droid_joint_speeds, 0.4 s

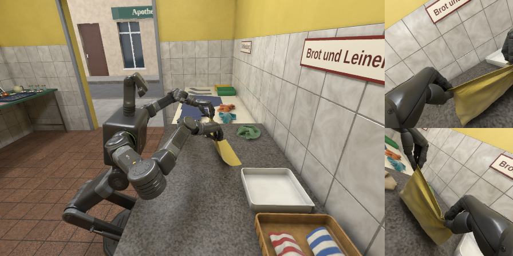R joints 113 59 -84 127 -121 49 -129, 514 -107 158, 41 26 -87, 73 48 49, 0, tips 13 39 125, 22 49 125, 5 50 126, -12 47 122, -28 49 109. L joints 115 51 -78 129 51 -74 78, 513 104 194, 45 -23 -86, -87 11 -48, 0, tips 13 -42 124, 21 -51 126, 1 -50 126, -13 -47 121, -28 -49 110. Torso joints 171. Base. Camera 381 -968 604, 1 91 -41, 100 -3 -3

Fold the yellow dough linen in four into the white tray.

[-0.06, 0.07, -0.01, 0.16, -0.10, 0.05, 0.11, 1.00, 0.000, 0.000, 0.000, 0.000, 0.000, 0.000, 0.000, 0.000, 0.000, 0.000, 0.000, 0.000, 0.000, 0.000, 0.000, -0.06, 0.04, -0.02, 0.19, -0.08, -0.08, 0.12, 1.00, 0.000, 0.000, 0.000, 0.000, 0.000, 0.000, 0.000, 0.000, 0.000, 0.000, 0.000, 0.000, 0.000, 0.000, 0.000, 0.000, 0.000, 0.000, 0.000]
